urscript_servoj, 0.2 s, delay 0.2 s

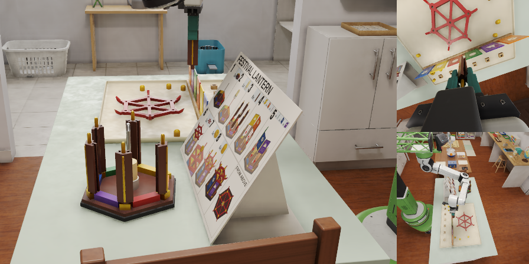R joints 7 72 84 102 -74 -99 -95, 550 -388 241, 0 -1 -100, -23 -97 1, 22. Torso joints 512. Base. Camera 767 1096 557, -15 -91 -39, -99 15 2
servoj([0.1307, 1.2620, 1.4706, 1.7875, -1.2857, -1.7198, -1.6525])
rq_move(194)
set_torso([0.512])
set_base([0.000, 0.000, 0.0000])

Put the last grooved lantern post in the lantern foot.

servoj([-0.0933, 1.2504, 1.5165, 1.9245, -1.2861, -1.7205, -1.8905])
rq_move(254)
set_torso([0.511])
